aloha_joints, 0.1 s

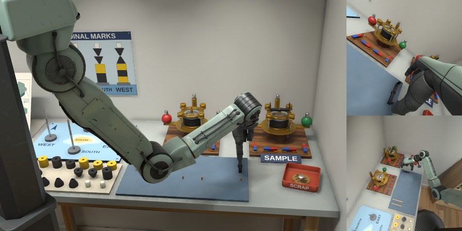R joints 24 26 86 30 -89 -50, 672 -139 95, 0 0 -100, 85 52 0, 63, tips 20 0 149, 20 112 150, 8 53 89, -13 48 80. Torso joints 666. Base. Camera -397 -781 878, 66 59 -46, 64 -76 -6
[0.415, 0.453, 1.502, 0.517, -1.548, -0.869, 0.54, 0.020, 0.000, 0.149, 0.020, 0.112, 0.150, 0.008, 0.053, 0.089, -0.013, 0.048, 0.080, 0.666, 0.000, 0.000, 0.000]

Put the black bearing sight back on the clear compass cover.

[0.415, 0.449, 1.477, 0.517, -1.524, -0.883, 0.54, 0.020, 0.001, 0.148, 0.020, 0.112, 0.150, 0.008, 0.053, 0.090, -0.013, 0.048, 0.080, 0.666, 0.000, 0.000, 0.000]
